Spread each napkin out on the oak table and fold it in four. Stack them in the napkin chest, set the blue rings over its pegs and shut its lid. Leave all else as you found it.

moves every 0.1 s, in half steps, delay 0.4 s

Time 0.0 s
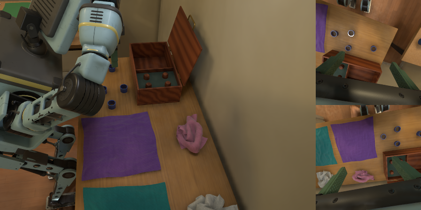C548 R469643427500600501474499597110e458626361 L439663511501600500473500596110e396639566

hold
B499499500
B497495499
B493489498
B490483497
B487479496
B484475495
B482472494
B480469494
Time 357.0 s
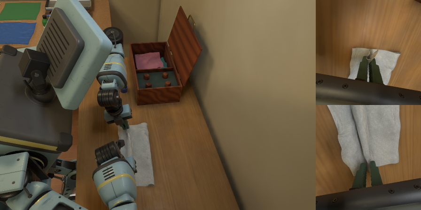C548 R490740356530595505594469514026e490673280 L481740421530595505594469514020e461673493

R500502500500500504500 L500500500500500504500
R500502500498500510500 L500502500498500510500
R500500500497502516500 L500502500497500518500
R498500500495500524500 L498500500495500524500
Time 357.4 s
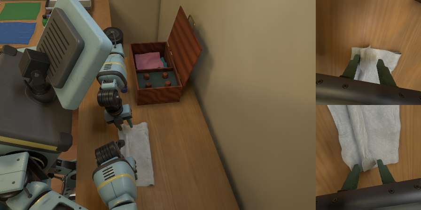C548 R490740356530595505594469514043e490673280 L481740421530595505594469514043e461672493

R494502498495500528500 L492500500495500526500
R484504497495500530500 L482504499495500528500
R474506497497500526500 L474506499495500526500
R468508495497500518500 L468508499497500520500
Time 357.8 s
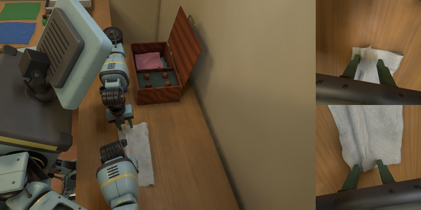C548 R489740356518598503597481515043e490673280 L481740421518598503597482515043e460673494

R466508494497500512500 L464506498499500512500
R466506494e500498500 L464506498500500506500
R468502495500500502500 L468504501
R472500497 L472500501
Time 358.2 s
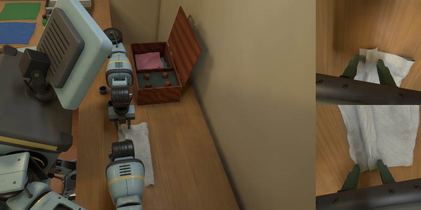C548 R483742355499600500599501515043e490674280 L474742421498600500599502515043e459675495

R480492497 L478490499
R488476497 L488476499
R494466500 L494466500
R498464500 L498464500
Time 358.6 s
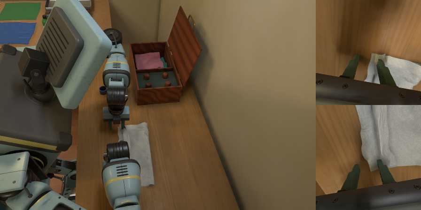C548 R477742355497600500599503515043e490674280 L468742421497600500599503515043e459676496

R502468500 L500468500
R502472500 L502472500
R504476500 L504476500
R504482500 L504482500e500482498
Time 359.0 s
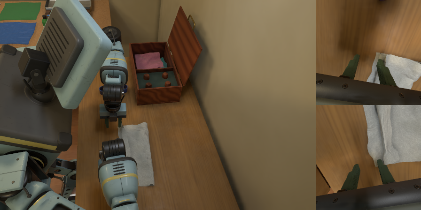C548 R475736354497600500599503515043e489671280 L466736421497600500599503515043e458672496

R502488500e498488504 L502490500
R500494500 L502494500
hold
hold
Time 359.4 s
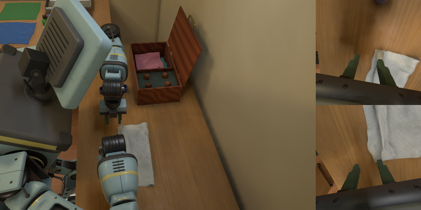C548 R476731355497600500599503515043e489669279 L467731421497600500599503515043e458669496

hold
R504498504500494500460 L508500500500500502500
R510498510500486500460 L516502501500500504500
R513498517500478498460 L522504499498500506500
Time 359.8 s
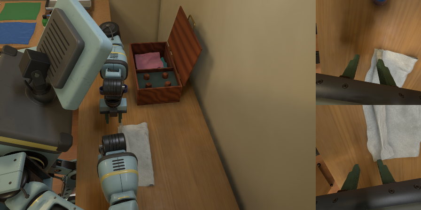C548 R476730355497600500599503515043e489667279 L467730421497600500599503515043e457668496

R513496521500474498500 L526506499498500506500
R515494523500472498500 L526508501500500508500
R517496523500472498500 L522510501500500508500
R515498523502470498465 L518512501498500506500
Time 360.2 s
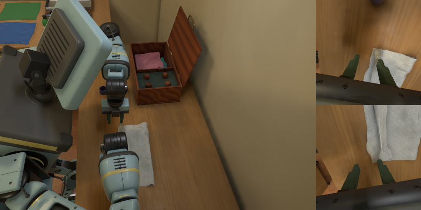C548 R478729357497600500597503525043e490667281 L470730421494600499599506515043e458669496

R515498523502470500500 L512514501498500506500
R515498523500470500500e509496522 L508518500500500504500
R515498523500470498500e507490520 L506522500
R515498525502470498500e507496520 L502528500
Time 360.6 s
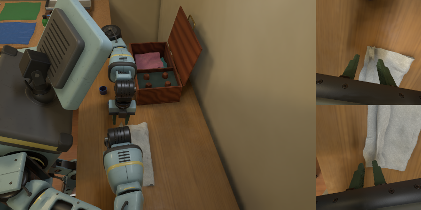C548 R481729362499600500589501546006e492667286 L475732421488599498598512515043e459671495

R513498525500470498500 L500532500
R513498525500472498500 L502526500500500500500
R511502525500472500500 L500522500
R511502525502470500500 L494512500
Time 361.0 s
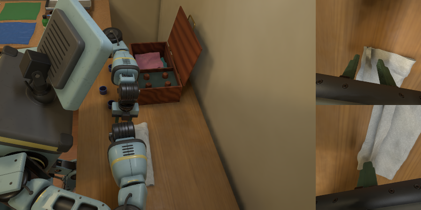C548 R485728367500600500574500567000e494667291 L476738421487599498598514515043e460675494

R511502525502470500500 L484506497
R511502525500470500500 L474502497e498494500
R511502525500470500500 L468502497
R511502525500470500500 L470502497
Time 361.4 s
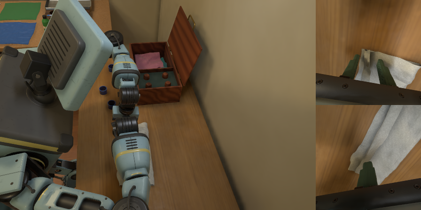C548 R487728372500600500559500580000e496667296 L476742421486599498598514515043e460678494

R511504525500470500500 L472502495
R511502525500474500500 L474500497
R507502520500476500500 L480500497
R505502516500480500500 L488504497
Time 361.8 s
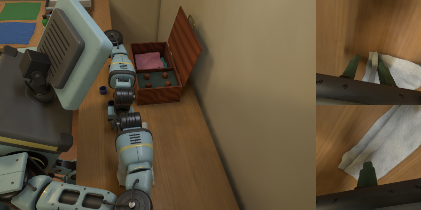C548 R490728378500600500539500592000e497668302 L470743420486599498598514515043e460677495

R505502512500486500500 L492506498
R504502506 L496506500
R500500502500498498500
R500500500
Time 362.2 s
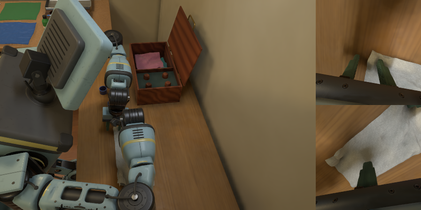C548 R492729383500600500520500598000e498669306 L465743419486599498598514515043e460678495

R500500500
hold
Le500510500
Le498528502
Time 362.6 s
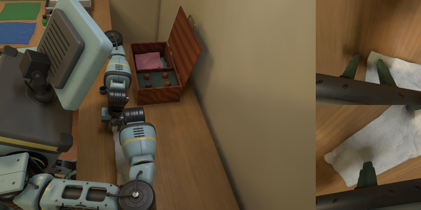C548 R492729383501600500518500598000e499670307 L465744419487599498598513515043e460678495

Le496538504
R498500490500498500540 L500494500500500502497
R491500470500496502540 L500476500
R488500453502494500539 L500462500500502500500
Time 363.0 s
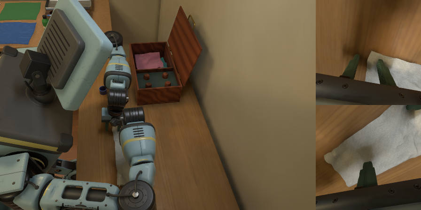C548 R492729383501600500518500598000e499670307 L465744419487599498598514515043e459680495

R486500449502492498500e488496449 L502458500500506498500
R486500451500490498500e486492449 L504462498500514498500
R488500459500490498500 L508468494498524496500e504486494
R492500466502492496500 L514474491498528496500
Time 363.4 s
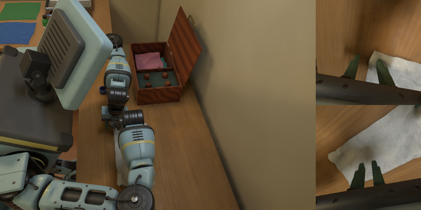C548 R491729377500600500516499599032e497670301 L465739419486599498598514514040e459681496

R491504468502492496500 L519478487498530496500
R493500472502492494500 L525476483498530494500
R493500474502492494500 L529478479498530494500
R493502478502492496500 L533482475498530496500
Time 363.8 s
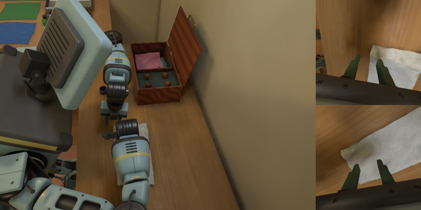C548 R488729368503600502508498600042e494669291 L467732418488599499599512498040e460678494

R493502480502490496500 L535484474498530496500
R495502482502490496500 L535486472498530494500
R495502484502492496500 L535488470498530494500
R497502486502492494500 L536490468498530494500
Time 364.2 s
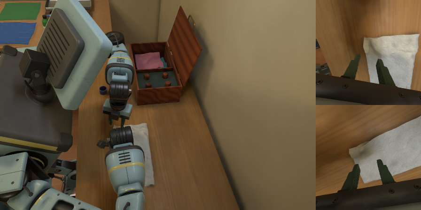C548 R486730362507600504502496600042e492670284 L473727414492600500597508475040e464675489

R499502488502492494500 L536492466498530494500
R498502490502492496500 L534494466498530496500e518494463
R498502492502492496500 L532498463498530496500e516494467
R498502494502494496500 L528500463498530496500e516500463
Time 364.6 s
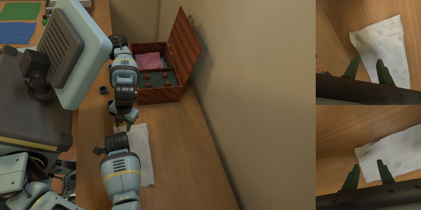C548 R485730358510599506495494600042e489671279 L481724407496600501588503453040e468674482

R498502494 L526500461498530500500e516504461
R500504494 L526504459498530502500e516506457
R500504494 L526506455496530502500e514504457
R498506494 L526508451496530502500
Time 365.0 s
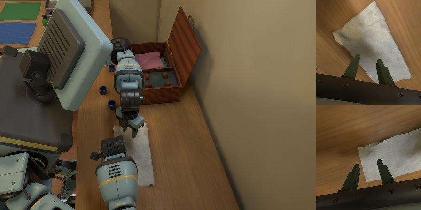C548 R485730356513599509489493599042e487671276 L488723399499600500575501434040e472674473

R498506496 L526510449498530502500
R500506496 L526514447498530504500
R500504496 L529514443498530504500
R500504498 L529516441498532502500
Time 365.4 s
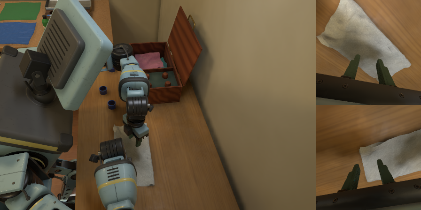C548 R485731355513599509489493599042e487672275 L494724389497600499558500418040e475675463

R500506498 L527520439498532502500
R500506498 L525520439498528502500
R500506498 L525520443498526500500e499504432
R498506498 L520518451498522500500e497502440
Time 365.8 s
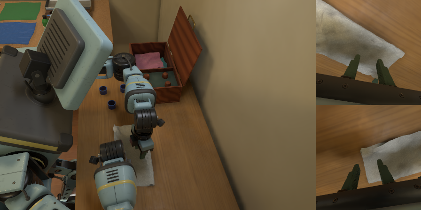C548 R484733354513599509489493599042e486673274 L500727377494600499536501407040e477678449

R498504500 L516514461498518502500e494510452
R500502500 L511510474498512500500e495516468
L505504488498506500500
hold
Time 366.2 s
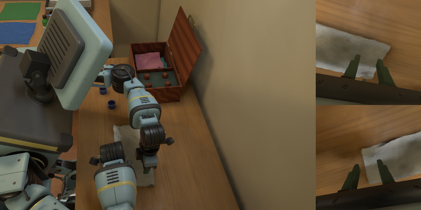C548 R484734354513599509489493599042e486674273 L505732363492600499515501401040e477679434

L500500500
hold
R500506500 L500508500
R500520500 L500522502
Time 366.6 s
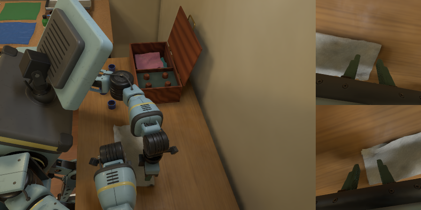C548 R484734354513599509489493599042e486674273 L506733361491600499511500401040e476682429

R500530502 L500532502
R502530502 L500536502
R500532500e502514500 L500536502
R500532500e502514500 L500536502
R500524500e502510504 L500526502
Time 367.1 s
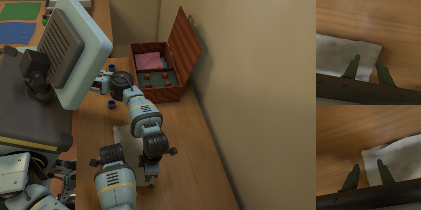C548 R484739354513599509489493599042e486676274 L506738361491600499511500401040e476684430

R500512500 L500514502
hold
hold
hold
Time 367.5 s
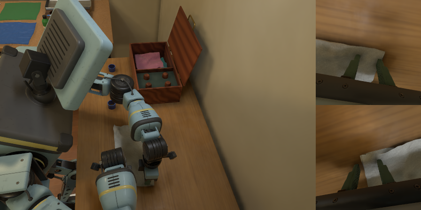C548 R485744354513599508489493599042e487679274 L506744361491600499511500401040e476688430

R500506506502500502494 L500504506500500500494
R499504512 L498504510
R499504518504500500494 L497504512502500500494
R499506520 L499504514
R499506518502500500494 L499504514500500500494
